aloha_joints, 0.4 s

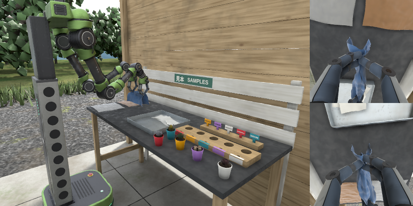R joints -17 18 104 -11 -83 -166, 595 -88 975, 0 1 -100, -100 0 0, 0, tips 0 -5 141, 12 7 144, -12 7 144. L joints -17 18 105 -11 -84 -166, 593 87 977, 0 0 -100, 100 0 0, 0, tips 0 3 141, 12 -7 146, -12 -11 144. Torso joints 654. Base. Camera -304 -1478 1320, 57 78 -25, 81 -59 -1
[-0.297, 0.307, 1.830, -0.191, -1.459, -2.893, 0.00, 0.000, 0.003, 0.141, 0.012, -0.007, 0.146, -0.012, -0.011, 0.144, -0.290, 0.307, 1.820, -0.184, -1.445, -2.891, 0.00, 0.000, -0.005, 0.141, 0.012, 0.007, 0.144, -0.012, 0.007, 0.144, 0.654, 0.000, 0.000, 0.000]

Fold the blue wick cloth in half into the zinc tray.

[-0.344, 0.166, 2.028, -0.218, -1.529, -2.867, 0.00, 0.000, -0.016, 0.129, 0.012, 0.016, 0.133, -0.012, 0.004, 0.137, -0.333, 0.167, 2.017, -0.209, -1.513, -2.867, 0.00, 0.000, 0.014, 0.129, 0.012, -0.010, 0.135, -0.012, -0.011, 0.135, 0.654, 0.000, 0.000, 0.000]
